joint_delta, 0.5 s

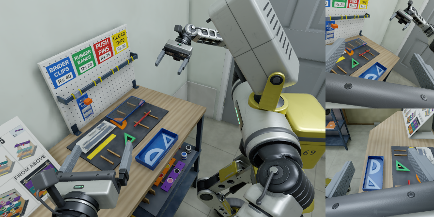R joints 88 101 -68 121 -28 58 -64, 349 -256 311, 37 86 -36, 93 -32 19, 90. L joints 53 45 -6 88 -50 88 -36, 448 221 363, 5 -100 -7, -99 -6 11, 110. Torso joints 334. Base. Camera 265 491 712, 12 -76 -63, -99 -11 -5

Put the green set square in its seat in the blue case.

R450234483369297579529473 L500500500500500500500500 B500500500
